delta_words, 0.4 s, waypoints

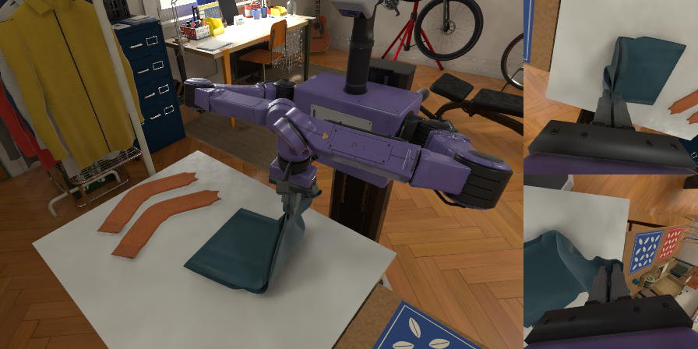R 102 563 665, 33 81 -48, 76 -53 -37, 10. L 42 534 574, -4 100 3, -88 -5 48, 8. Base. Camera 1567, -3 60 80, 100 5 0

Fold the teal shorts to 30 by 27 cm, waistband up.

R left 11 down 19 away 4 cw 1 close 5 L left 15 down 14 away 11 close 1 B500500500
